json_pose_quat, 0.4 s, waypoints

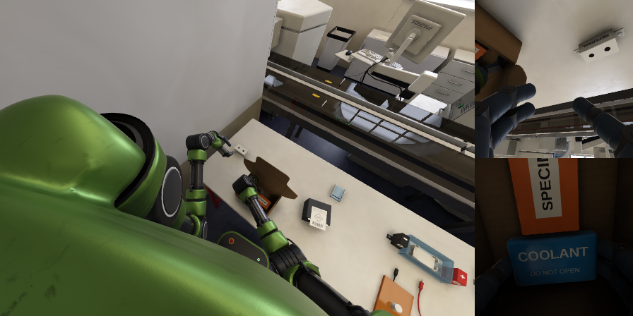R 408 145 25, 0 0 -100, -99 16 0, 84, tips 0 -51 145, 12 51 147, -12 51 147. L 492 327 220, 39 -47 -79, 77 64 0, 39, tips 0 29 145, 12 -28 147, -12 -28 147. Base. Camera 91 37 931, 45 27 -85, 52 -86 0
{"right": {"position": [0.408, 0.145, 0.025], "rotation": [0.001, -0.646, 0.763, 0.001], "gripper": 0.084, "thumb": [0.000, -0.051, 0.145], "index": [0.012, 0.051, 0.147], "middle": [-0.012, 0.051, 0.147]}, "left": {"position": [0.492, 0.327, 0.220], "rotation": [0.294, 0.400, 0.857, -0.139], "gripper": 0.039, "thumb": [0.000, 0.029, 0.145], "index": [0.012, -0.028, 0.147], "middle": [-0.012, -0.028, 0.147]}, "base": [0.000, 0.000, 0.000]}

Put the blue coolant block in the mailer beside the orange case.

{"right": {"position": [0.408, 0.144, 0.022], "rotation": [0.001, -0.647, 0.763, 0.001], "gripper": 0.069, "thumb": [0.000, -0.042, 0.145], "index": [0.012, 0.043, 0.147], "middle": [-0.012, 0.043, 0.147]}, "left": {"gripper": 0.040, "thumb": [0.000, 0.029, 0.146]}}
